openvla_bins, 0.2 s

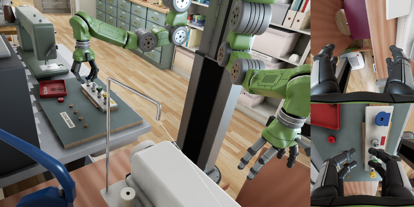R -327 -117 1076, -7 88 48, 79 -24 56, 29, tips 19 -22 146, 18 23 146, -18 23 146, -18 -22 147. L 313 172 643, -12 85 52, -92 11 -38, 126, tips 18 74 147, 18 -74 147, -18 -74 147, -18 74 147. Base. Camera 625, 12 -85 -52

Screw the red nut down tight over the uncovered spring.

99 141 113 125 129 126 60 128 128 128 128 128 128 128 128 128 128 128 128 128 128 128 128 128 128 255 128 128 128 128 128 128 128 128 128 128 128 128 128 128 128
